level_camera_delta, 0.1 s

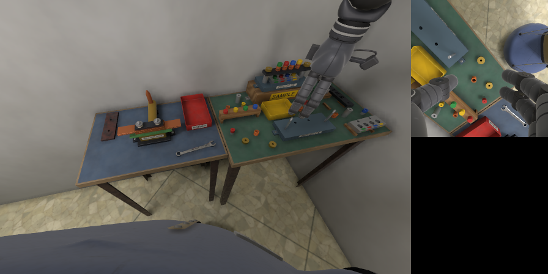R 294 318 369, -1 100 -1, -52 -2 -85, 68, tips 0 -46 176, 15 44 178, -15 44 178. Base. Camera 555, 0 80 60, 100 0 0

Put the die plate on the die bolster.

R550518508501488499501t500500500i500500500m500500500 B500500500
